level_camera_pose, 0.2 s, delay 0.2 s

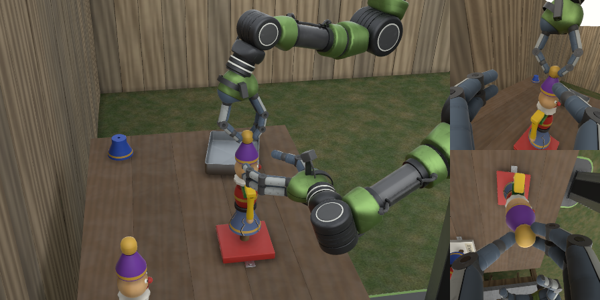R 51 667 1163, 19 97 -11, 93 -15 35, 19, tips 0 -20 143, 12 16 146, -12 16 146. L 81 663 1031, -73 0 68, 68 0 73, 75, tips 0 47 146, 12 -45 147, -12 -45 147. Base. Camera 991, 0 52 85, 100 0 0
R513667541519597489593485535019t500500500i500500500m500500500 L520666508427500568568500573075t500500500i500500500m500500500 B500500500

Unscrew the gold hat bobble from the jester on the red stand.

R513667541504597478587486453026t500497500i500503500m500503500 L520666508427500568568500573076
